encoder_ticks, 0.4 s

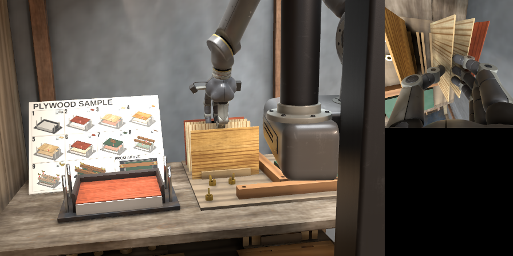R joints -18 45 8 91 -33 28 26, 709 267 991, 36 7 -93, 91 19 37, 15, tips 0 -20 176, 30 18 178, 0 18 178, -30 18 178. Torso joints 873. Base. Camera -628 272 1265, 98 6 -21, 5 -100 -3
1842,2563,2144,3089,1673,2366,2345,15,0,-20,176,30,18,178,0,18,178,-30,18,178,873,0,0,2048

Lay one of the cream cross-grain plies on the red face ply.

1837,2568,2137,3094,1673,2352,2355,13,0,-18,176,30,15,178,0,15,178,-30,15,178,873,0,0,2048
